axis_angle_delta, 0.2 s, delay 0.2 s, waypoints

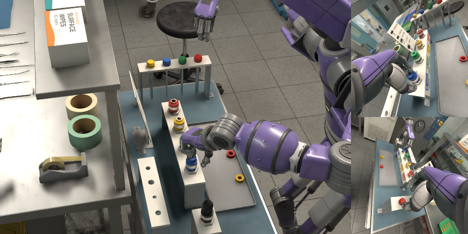R 373 -289 274, 1 -1 -100, 56 83 0, 40, tips 15 19 124, 24 74 125, 6 74 126, -9 41 66. L 508 167 175, 2 -2 -100, -51 86 -3, 32, tips 15 -22 124, 24 -69 124, 6 -69 124, -10 -40 66. Base. Camera 773 1155 1268, -15 -72 -68, -98 19 1

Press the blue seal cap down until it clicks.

right position: 0.1 0.1 0.0; rotation: -0.49 0.86 -0.16 0.1; gripper: 4.0; thumb: 0.0 0.0 0.0; ring: 0.0 0.0 0.0
left position: -0.1 0.4 -2.2; rotation: 0.76 0.65 0.00 1.7; gripper: 3.9; thumb: 0.0 0.1 0.0; index: 0.0 -0.8 0.3; middle: 0.1 -0.8 0.4; ring: 0.0 0.0 0.0
base: 0.0 0.0 0.0
